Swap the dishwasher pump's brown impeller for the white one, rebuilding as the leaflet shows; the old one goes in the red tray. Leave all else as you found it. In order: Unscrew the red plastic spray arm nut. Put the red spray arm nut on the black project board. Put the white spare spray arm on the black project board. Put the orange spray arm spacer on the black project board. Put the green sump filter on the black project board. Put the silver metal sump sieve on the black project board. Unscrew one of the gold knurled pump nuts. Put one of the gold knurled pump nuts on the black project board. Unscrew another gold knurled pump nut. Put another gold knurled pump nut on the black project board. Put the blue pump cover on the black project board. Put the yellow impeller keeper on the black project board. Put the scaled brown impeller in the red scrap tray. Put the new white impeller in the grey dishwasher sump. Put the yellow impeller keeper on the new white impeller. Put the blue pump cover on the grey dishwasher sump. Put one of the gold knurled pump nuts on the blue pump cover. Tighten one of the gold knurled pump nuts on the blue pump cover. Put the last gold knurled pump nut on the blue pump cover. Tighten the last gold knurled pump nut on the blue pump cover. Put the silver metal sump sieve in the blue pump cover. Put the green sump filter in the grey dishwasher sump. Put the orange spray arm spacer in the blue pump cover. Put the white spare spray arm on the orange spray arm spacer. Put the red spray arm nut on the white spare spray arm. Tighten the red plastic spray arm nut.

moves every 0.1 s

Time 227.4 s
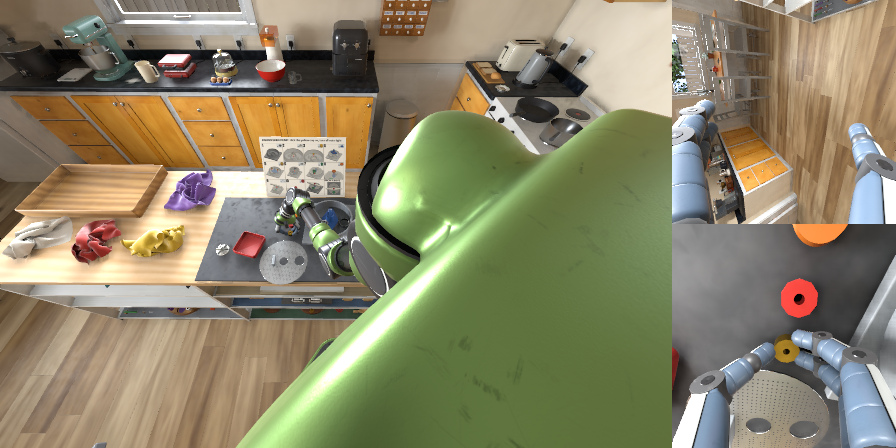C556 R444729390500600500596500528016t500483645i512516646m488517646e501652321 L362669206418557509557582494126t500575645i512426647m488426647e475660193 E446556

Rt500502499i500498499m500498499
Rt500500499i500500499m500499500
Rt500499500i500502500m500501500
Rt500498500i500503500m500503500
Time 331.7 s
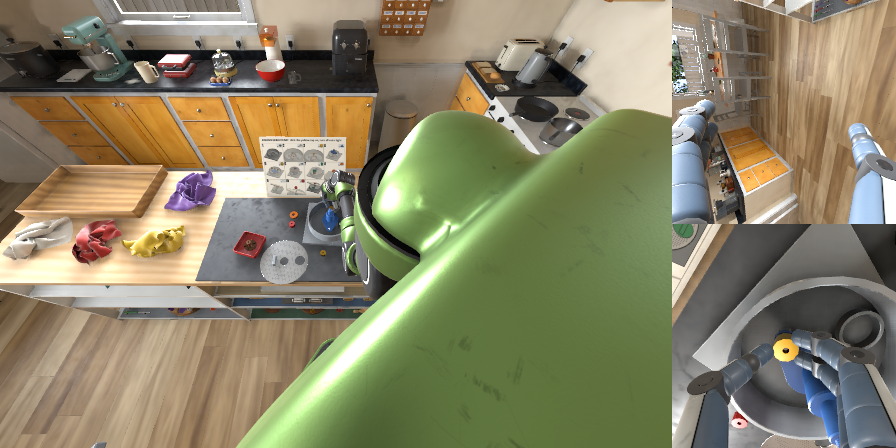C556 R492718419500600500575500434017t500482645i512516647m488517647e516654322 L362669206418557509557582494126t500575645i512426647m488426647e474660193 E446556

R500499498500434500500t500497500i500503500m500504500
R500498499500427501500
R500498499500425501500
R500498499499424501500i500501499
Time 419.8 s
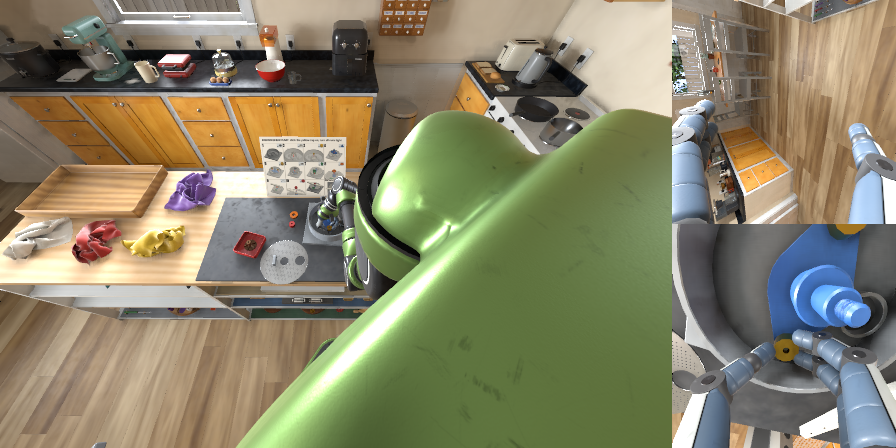C556 R490718390500600500591500541016t500483645i512517646m488516647e517658311 L362669206418557509557582494126t500575645i512426647m488426647e474660193 E446556

R500499500501564500500i500494498
R500498501501570500500t500509497
R500498501501572500500
R500499501501572500500
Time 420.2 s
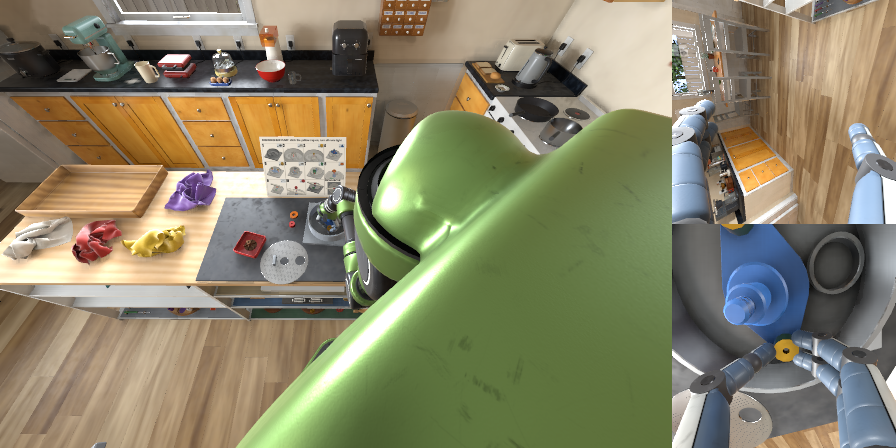C556 R490718391501600499592498461015t500484645i512516646m488516646e518661299 L362669206418557509557582494126t500575645i512426647m488426647e475660193 E446556

R500498501502569501500
R500498501503551501500
hold
hold
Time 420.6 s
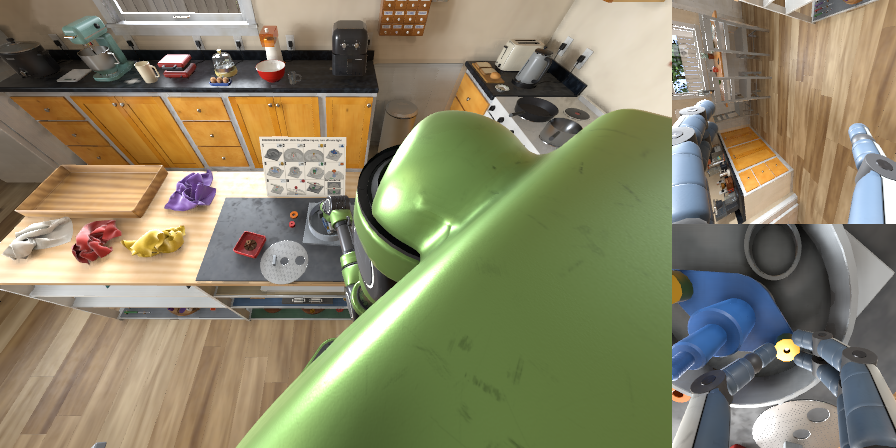C556 R490718391500600500552500415015t500484645i512517646m488516646e519662292 L362669206418557509557582494126t500575645i512426647m488426647e474660193 E446556

hold
R500498500500501500500
hold
hold
Rt500507497i500492497m500491497
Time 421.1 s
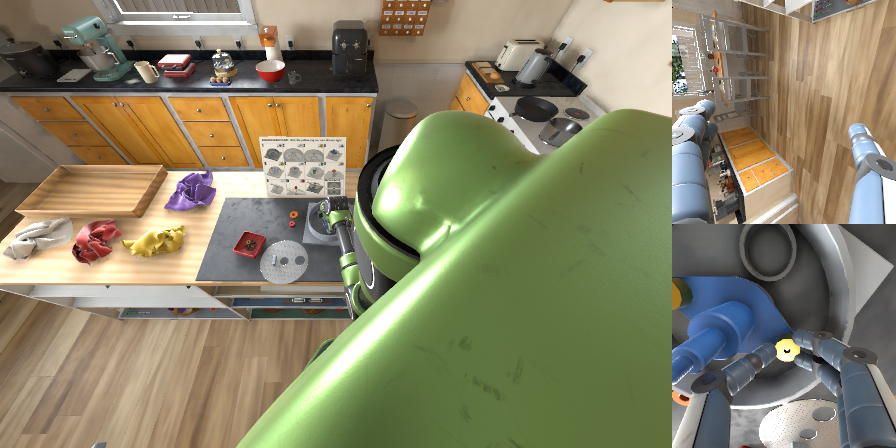C556 R490718391500600500549500413015t500484645i512517646m488516646e519662292 L362669206418557509557582494126t500575645i512426647m488426647e474660193 E446556

R500498500500499500500t500504499i500496499m500495499
R500498500500497500500t500501500i500499500m500499500
R500499499500487500500t500499500i500501500m500501500
R500499499500469500500t500497500i500502500m500502500
R500500498500450500500t500496500i500503500m500503500
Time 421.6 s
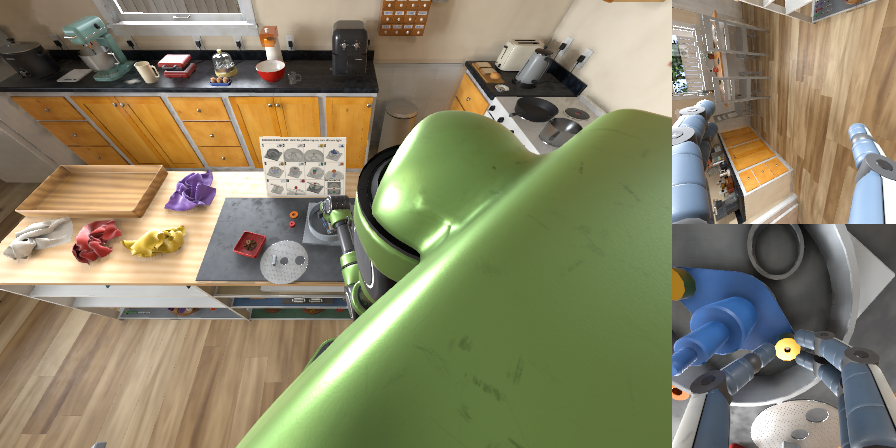C556 R490718391501600500560500420019t500483645i512519647m488518647e519662293 L362669206418557509557582494126t500575645i512426647m488426647e474661193 E446556

R500500498500436500500
R500499498500429501500m500503500
R500499498500427501500t500498500
R501498498499426501500t500498500
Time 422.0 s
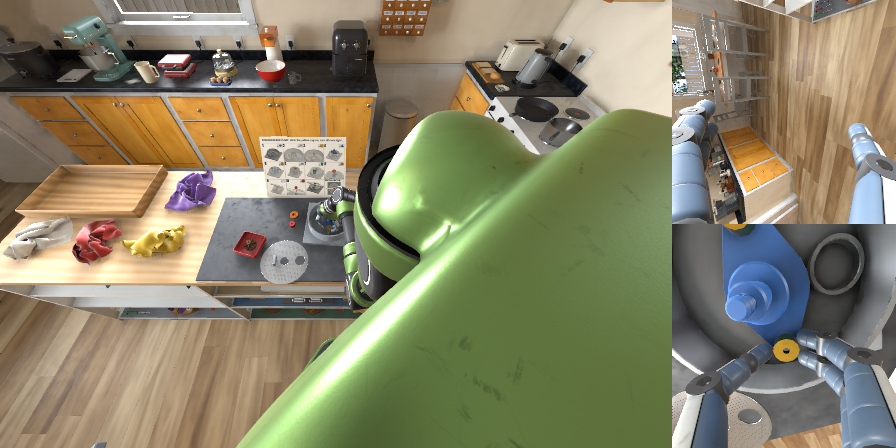C556 R490718391502600501598499482024t500480645i512521647m488522647e518661302 L362669206418557509557582494126t500575645i512426647m488426647e474661193 E446556

R501498498499426501500i500501500
R501498498498436501500t500498501
R500498497498458501500
Rt500499500
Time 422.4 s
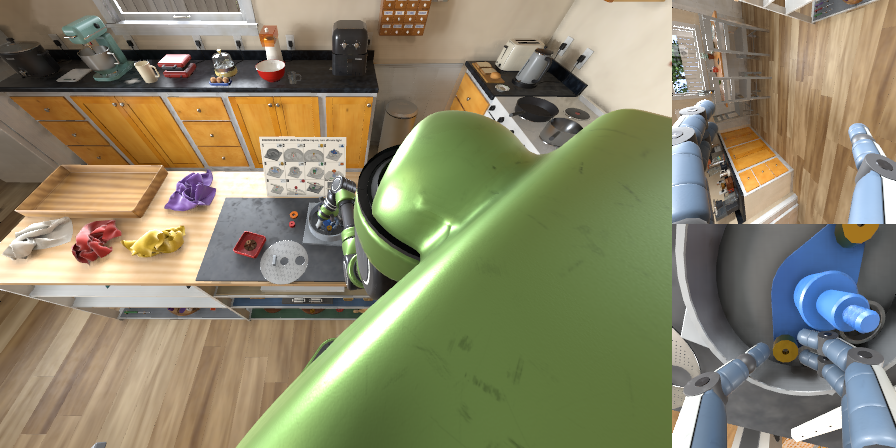C556 R490718390500600501586499552028t500477646i512522647m488522647e517658314 L362669206418557509557582494126t500575645i512426647m488426647e474660193 E446556

R501499498499493500500
hold
R501499499
Rt500503500i500496500m500496500
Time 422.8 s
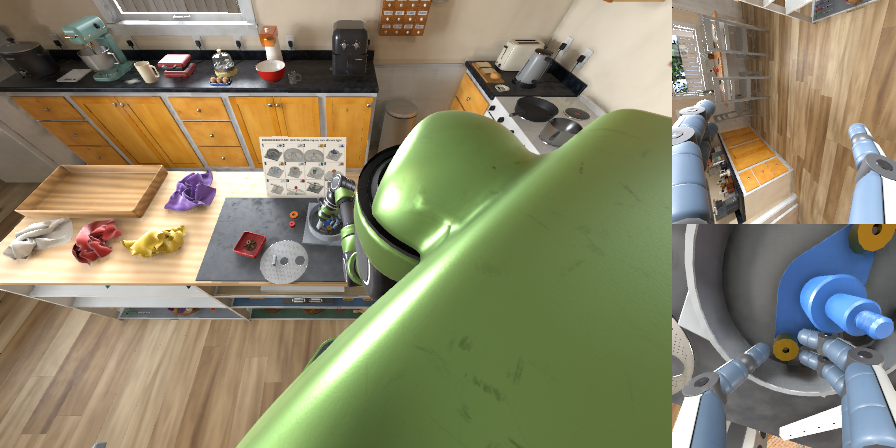C556 R490718390500600500582500557028t500477645i512522647m488522647e516657315 L362669206418557509557582494126t500575645i512426647m488426647e475660193 E446556

R500499499500501500500t500505500i500494500m500494500
R500499499500502500500
R500499499500503500500t500505500i500494500m500494500
R500499499500505500500t500502500i500499499m500499499
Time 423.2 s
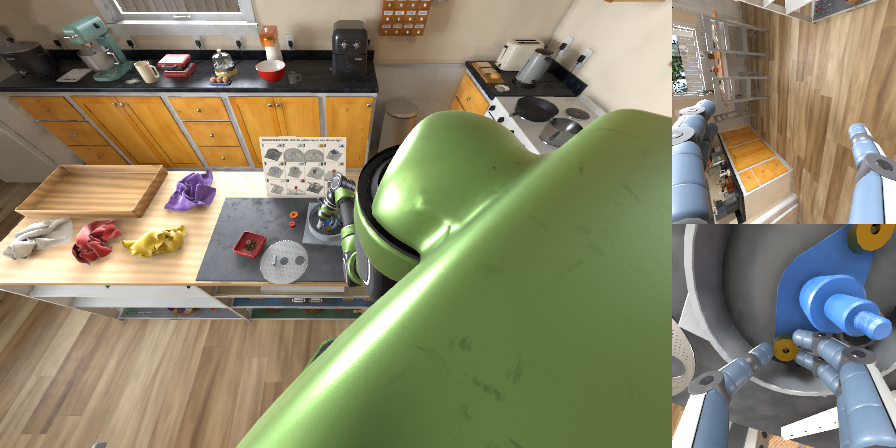C556 R490718390500600500583500556019t500481645i512517647m488518647e517657315 L362669206418557509557582494126t500575645i512426647m488426647e475660193 E446556

R500499499500507500500t500503499i500497499m500496499
R500499499500510500500t500506497i500494497m500494497
R500499499501521500500t500509496i500492497m500492497
R500499499501535500500t500508497
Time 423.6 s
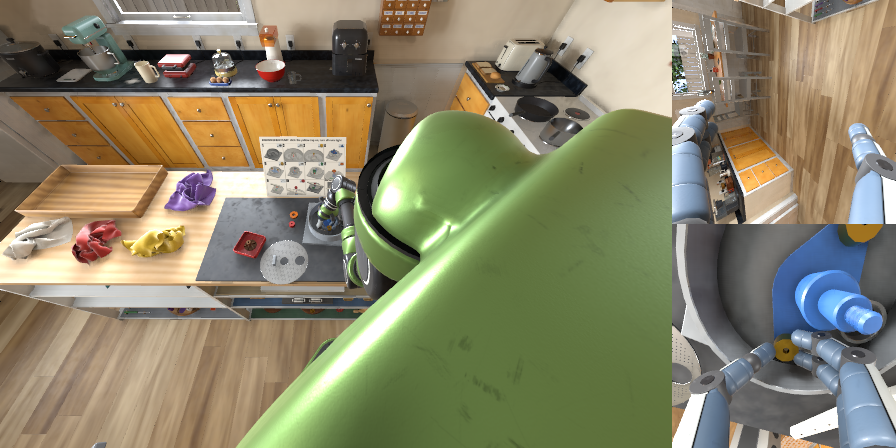C556 R490718390501600500587500549016t500483645i512516646m488516647e517658313 L362669206418557509557582494126t500575645i512426647m488426647e474660193 E446556

R500499500501551500500m500492498
R500499500501563500500
R500499500501570501500
R500499501501572501500
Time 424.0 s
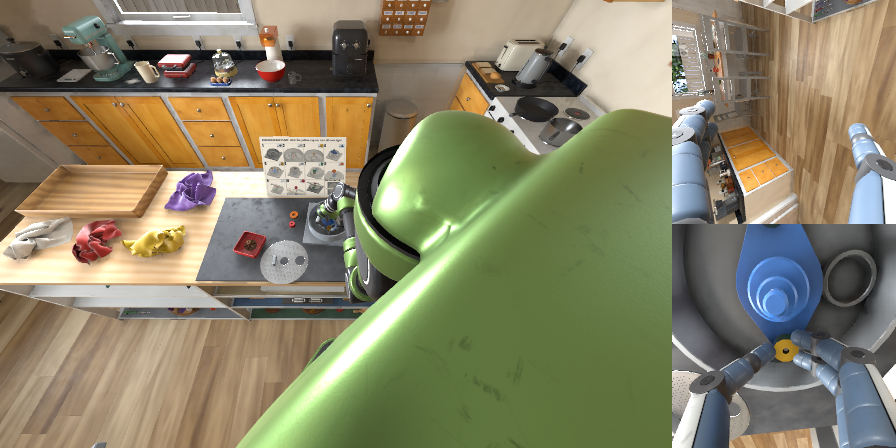C556 R490718391502600500599498483015t500483645i512515646m488516647e518661303 L362669206418557509557582494126t500575645i512426647m488426647e474660193 E446556

R500499501501572501500
R500499501501570500500
R500498501502553501500
hold
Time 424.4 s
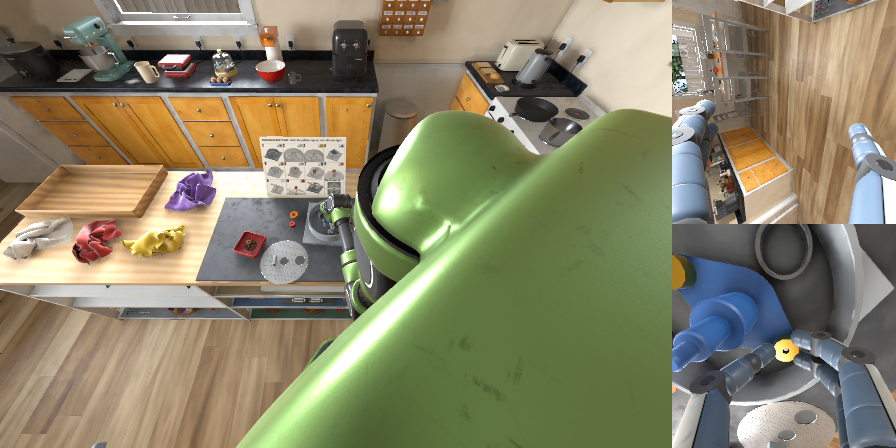C556 R490718391501600499559498419015t500483645i512515646m488516647e519662294 L362669206418557509557582494126t500575645i512426647m488426647e474661193 E446556

R499498500502512501500
hold
hold
hold
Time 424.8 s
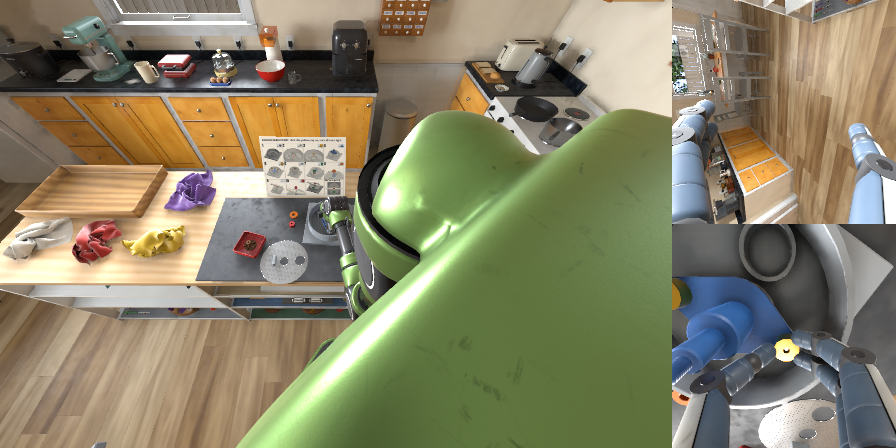C556 R490718391500600500549500413015t500484645i512516646m488516647e519662292 L362669206418557509557582494126t500575645i512426647m488426647e474661193 E446556

R500498500500498500500t500504498i500495498m500495498
R500499500500493500500t500501500i500499500m500499500
R499499499500476500500t500499500i500501500m500501500
R499499499500457500500t500497500i500502500m500502500
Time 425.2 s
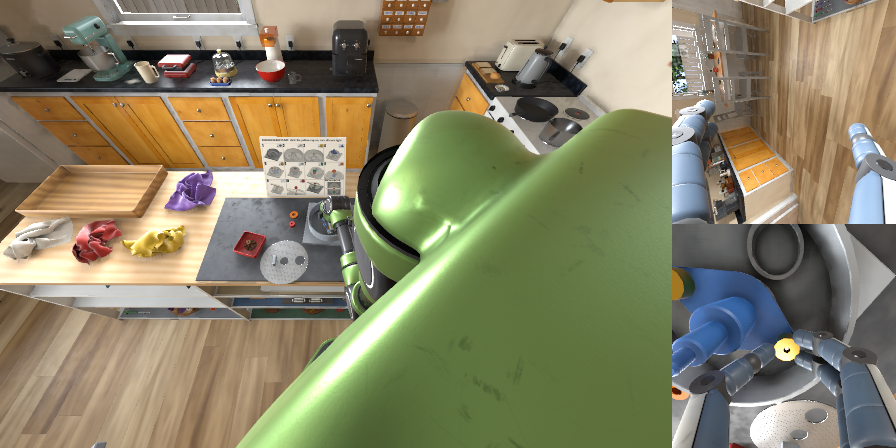C556 R490718391500600500561500421018t500483645i512518647m488517647e519662293 L362669206418557509557582494126t500575645i512426647m488426647e474661193 E446556

R500499498499440500500t500496500i500503500m500504500
R500499499500431500500t500496500i500503500
R500499499500427501500t500498500m500503500
R500499498500426501500m500503499
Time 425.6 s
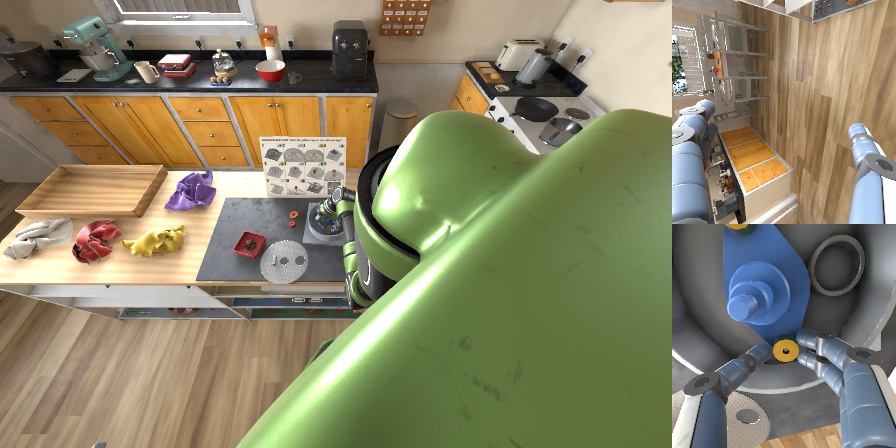C556 R490718391502600501599498483025t500479645i512521647m488521647e518661300 L362669206418557509557582494126t500575645i512426647m488426647e474661193 E446556

R500498497499425501500t500499501m500502500
R501498497498429501500i500501500m500501500
R501498498498448501500
R500498498498471501500t500499500
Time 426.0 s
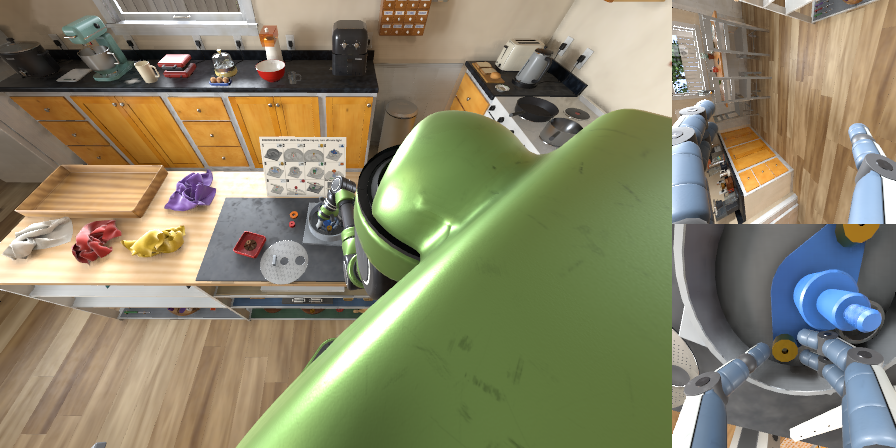C556 R490718390501600501585499552027t500478646i512522647m488523647e517658313 L362669206418557509557582494126t500575645i512426647m488426647e474660193 E446556

hold
hold
hold
hold
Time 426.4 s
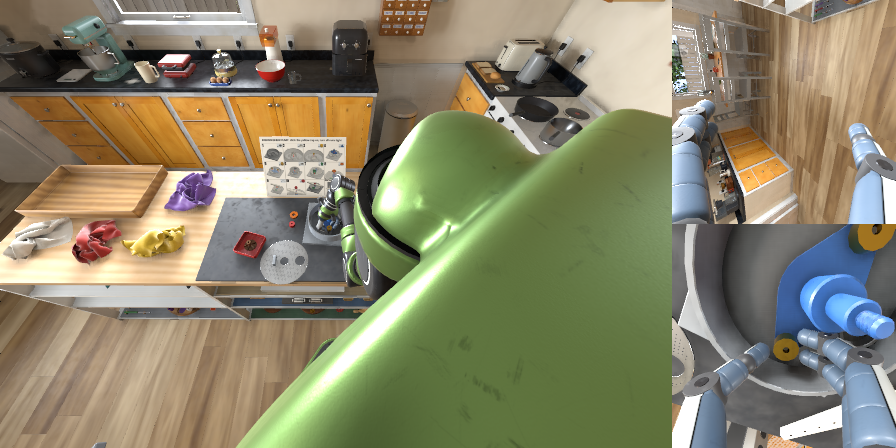C556 R490718390501600500582500557028t500477646i512522647m488523647e516657315 L362669206418557509557582494126t500575645i512426647m488426647e474660193 E446556

Rt500505500i500494500m500494500
R501499499500502500500
R501499499500503500500t500505500i500494500m500494500
R501499499500505500500t500505500i500495500m500495500
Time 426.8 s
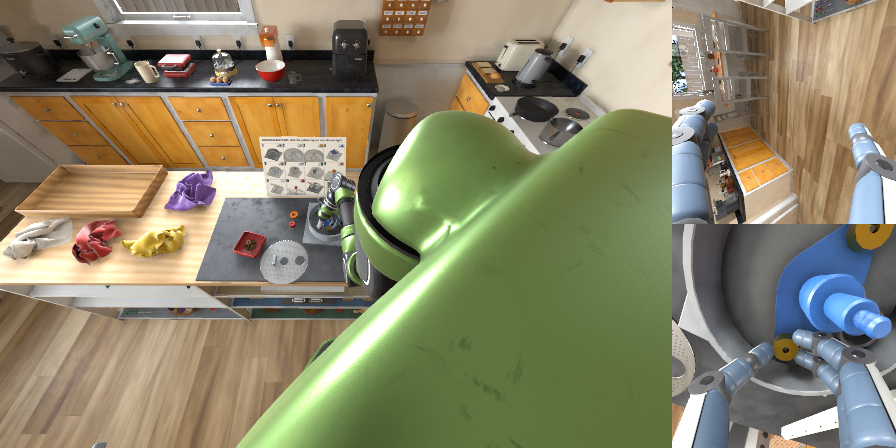C556 R490718390501600500584500555018t500482646i512517647m488517647e517657315 L362669206418557509557582494126t500575645i512426647m488426647e475660193 E446556

R500499499500507500500t500503499i500497499m500497499
R500499499500510500500t500505498i500495498m500496498
R500499499501523500500t500508496i500494497m500494497
R500499500501537500500i500494497
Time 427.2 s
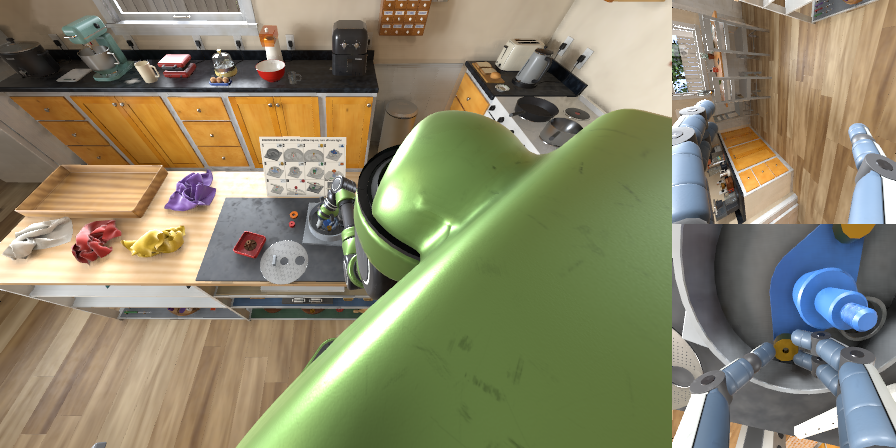C556 R490718390501600500591499540015t500483645i512516647m488516646e517658313 L362669206418557509557582494126t500575645i512426647m488426647e474660193 E446556

R500499500501553500500t500509497i500492497m500493498
R500499500501564501500
R500498501501570501500t500507498i500494498m500494498
R500498501501572501500t500506498m500495498
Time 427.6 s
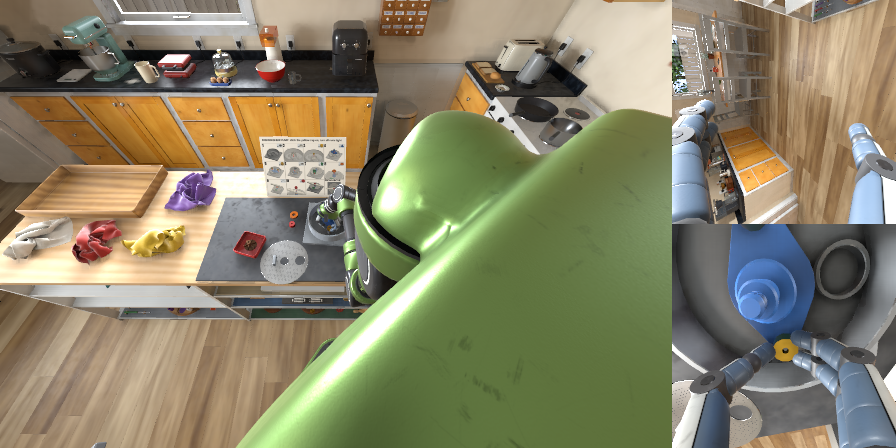C556 R490718391501600499596499471015t500483645i512515646m488515646e518661302 L362669206418557509557582494126t500575645i512426647m488426647e474660193 E446556

R500499501501572501500t500507498
R500499501502569501500t500509497i500493498m500494498
R500498501502551501500i500492498m500493498
R499498501t500509497
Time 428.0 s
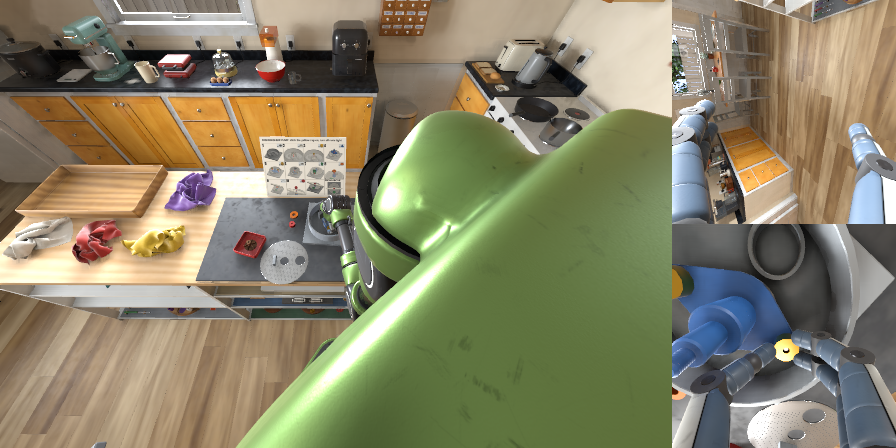C556 R490718391500600499554499416015t500484645i512516647m488516647e519662293 L362669206418557509557582494126t500575645i512426647m488426647e474661193 E446556

Rt500507498i500493498m500493498
R500498500501503500500t500506498m500493498
Ri500492497
Rt500508497i500491497m500492497
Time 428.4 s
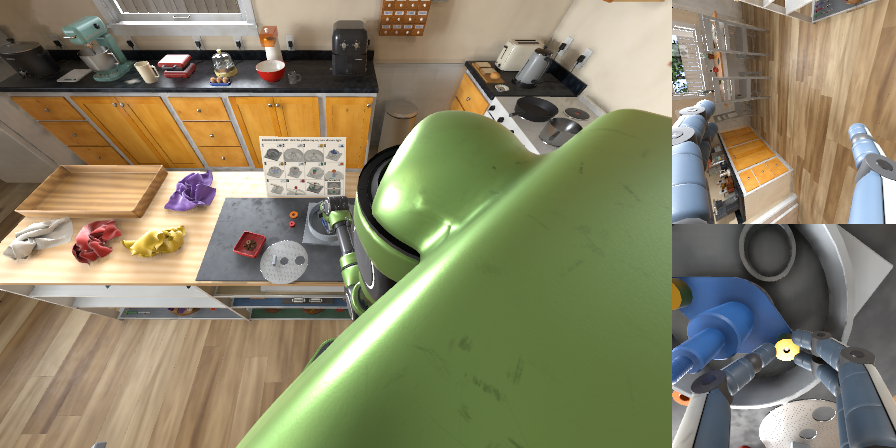C556 R490718391500600500549500413015t500484645i512516647m488516647e519662292 L362669206418557509557582494126t500575645i512426647m488426647e474661193 E446556

Rm500491497
R500499500500499500500t500504498i500495498m500495498
R500499500500497500500t500501500i500499500m500499500
R500499500500486500500t500499500i500501500m500502500
R500499499499465500500t500497500i500503500m500503500
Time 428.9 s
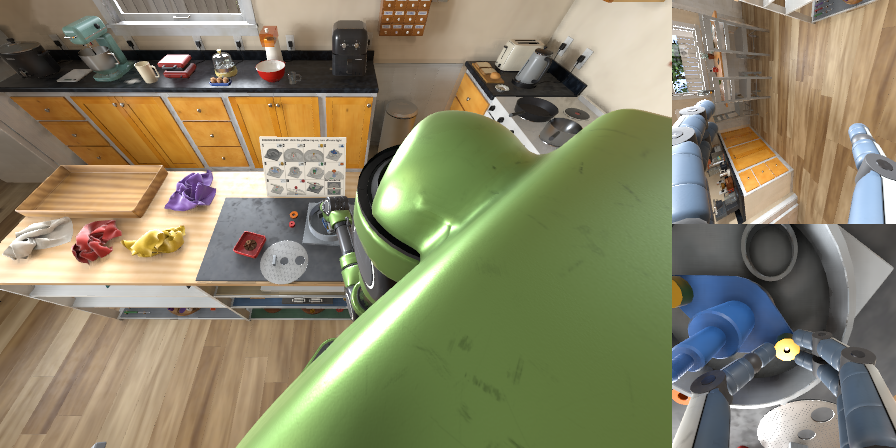C556 R490718392501600500553500415017t500483645i512517647m488517647e519662292 L362669206418557509557582494126t500575645i512426647m488426647e474661193 E446556

R500499498499446500500t500496500i500503500m500504500
R500499498499432500500t500495500i500504500m500504500
R500499498500425501500t500496500
R500499498500422502500i500502499
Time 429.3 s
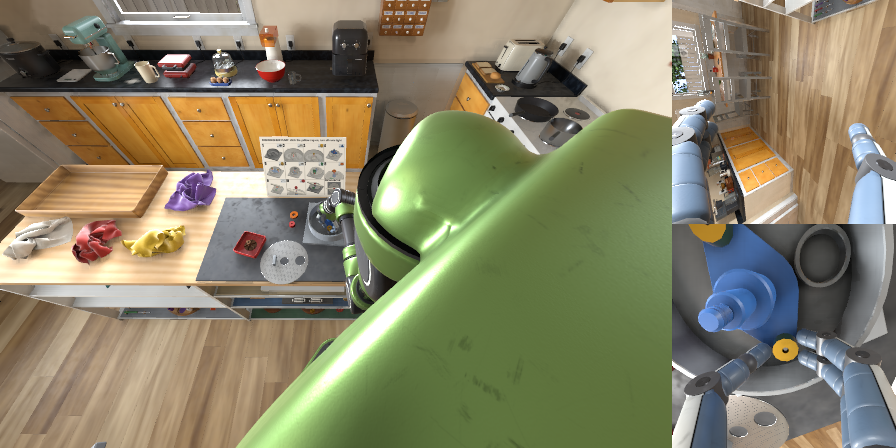C556 R490718391502600500594498466026t500478645i512521647m488522647e518661300 L362669206418557509557582494126t500575645i512426647m488426647e474661193 E446556

R500498498499428502500
R500498498499450502500
hold
hold
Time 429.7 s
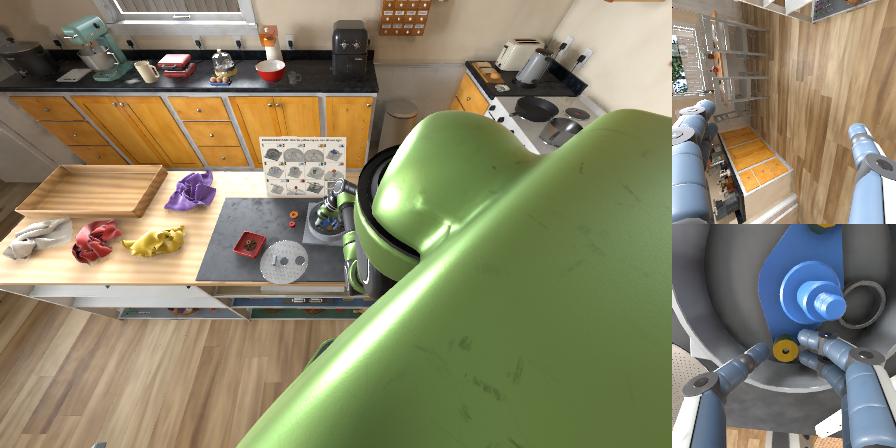C556 R490718390500600501596500529028t500477645i512522646m488522647e518659309 L362669206418557509557582494126t500575645i512426647m488426647e474660192 E446556

hold
hold
Rt500501500i500499500m500497499
R500499499500502500500t500504500i500496500m500494499
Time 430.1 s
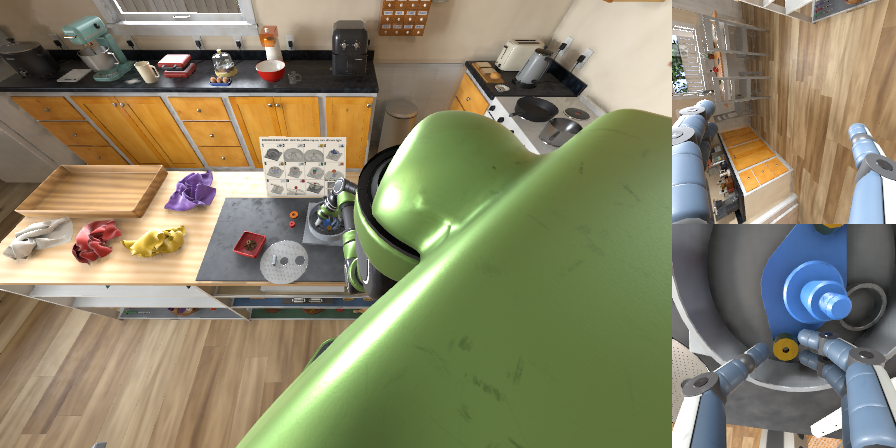C556 R490718391500600500595500531028t500477645i512522646m488522647e517659310 L362669206418557509557582494126t500575645i512426647m488426647e474660193 E446556

R500499499500503500500m500495500
R500499499500505500500t500504500i500496500m500496500
R500499499500507500500t500504500i500496500m500496500
R500499499500511500500t500504500i500495500m500499500
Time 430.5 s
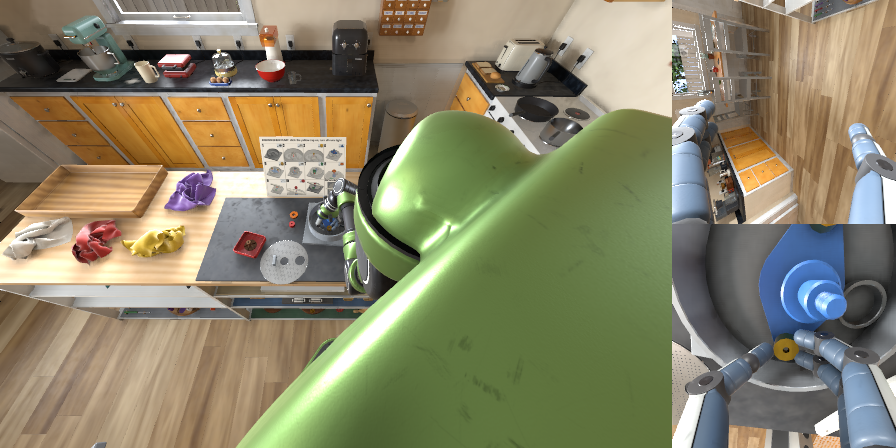C556 R490718390500600500597500526019t500481645i512518647m488517647e518659309 L362669206418557509557582494126t500575645i512426647m488426647e474660193 E446556

R500500499500524500500t500502499i500498499m500497499
R500500500500538500500t500508496i500494497m500492497
R500500500500549500500t500511495i500492497m500489496
R500499500501554500500t500512495i500492497
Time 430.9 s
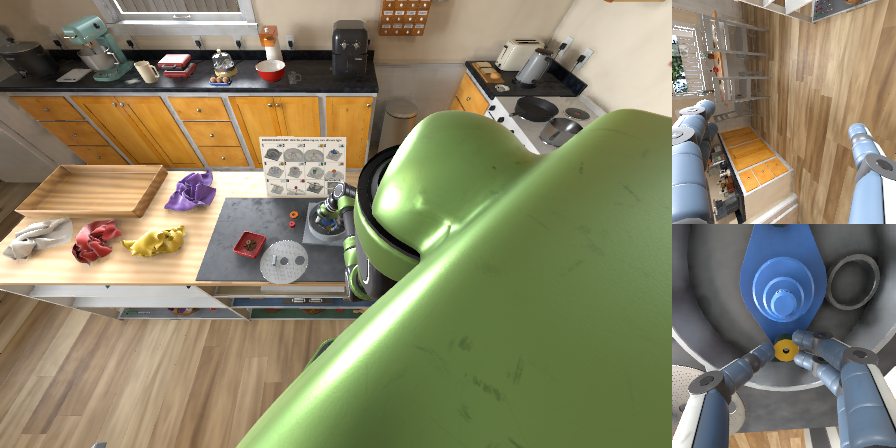C556 R490718391501600499600499491016t500483644i512517646m488517646e518660304 L362669206418557509557582494126t500575645i512426647m488426647e474660193 E446556

R500499500501556500500t500512495i500491497m500488496
R500498500501554500500t500514494i500490496m500487495
R500498500501539501500i500489496m500486495
hold
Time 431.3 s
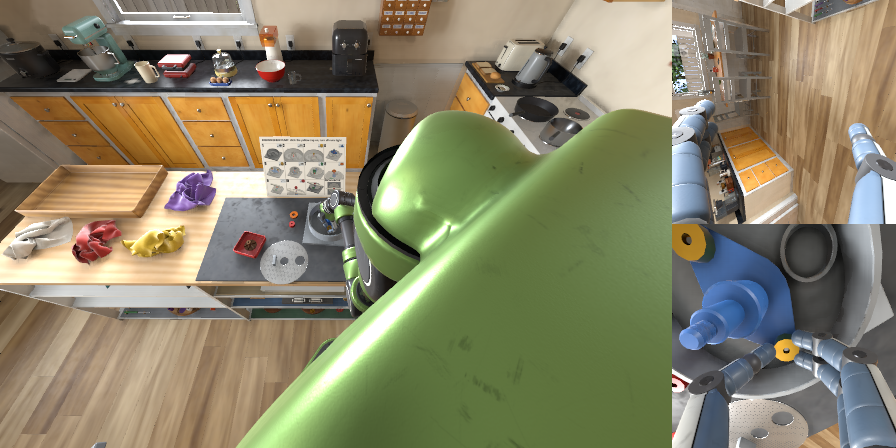C556 R490718391500600499578499437016t500484644i512516646m488517646e519662296 L362669206418557509557582494126t500575645i512426647m488426647e474660193 E446556

R500498500502508500500
hold
hold
hold
